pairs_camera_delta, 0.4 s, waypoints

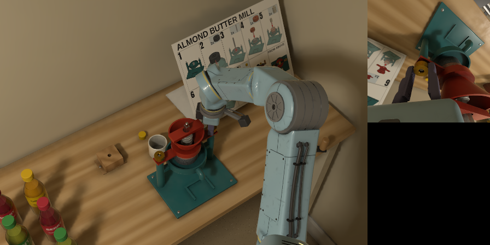R 77 21 1378, 0 62 79, -18 77 -61, 27. Base. Camera 2062, 1 -62 -79

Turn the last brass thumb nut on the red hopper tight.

position x=-9 y=-6 z=+4 rotation rx=+0.2 ry=+31.9 rz=+40.9 grip=-27 | base forward=+0 left=+0 turn_left=+0.0
